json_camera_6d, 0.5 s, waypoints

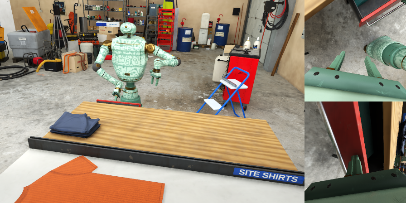R -381 5 2278, -14 89 -43, -7 -44 -89, 0. L 20 -175 2222, -17 94 29, -60 -34 73, 60. Base. Camera 1697, 3 -91 -40
{"right": {"position": [-0.381, 0.005, 2.278], "rotation": [0.987, 0.097, -0.130, -0.075, -0.442, -0.894], "gripper": 0.000}, "left": {"position": [0.020, -0.175, 2.222], "rotation": [-0.785, 0.052, -0.617, -0.595, -0.335, 0.730], "gripper": 0.060}, "base": [0.000, 0.000, 0.000]}

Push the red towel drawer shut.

{"right": {"position": [-0.388, 0.035, 2.218], "rotation": [0.988, 0.092, -0.124, -0.051, -0.568, -0.821], "gripper": 0.000}, "left": {"position": [0.020, -0.173, 2.221], "rotation": [-0.785, 0.053, -0.617, -0.595, -0.337, 0.729], "gripper": 0.060}, "base": [0.000, 0.000, 0.000]}
